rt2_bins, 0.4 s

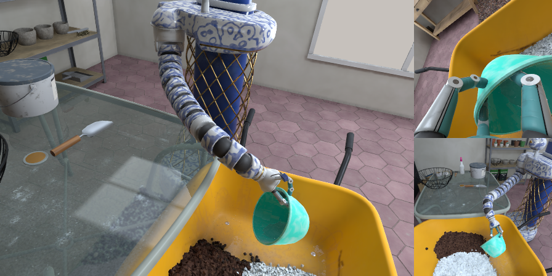R 506 684 713, -39 74 -54, 60 -24 -76, 35, tips 0 3 134, 29 24 146, -32 20 146. Camera 1351 781 1474, -72 -40 -57, -53 85 7

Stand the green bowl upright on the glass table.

0 140 132 138 139 135 119 180 128 128 128 128 128 128 128 128 128
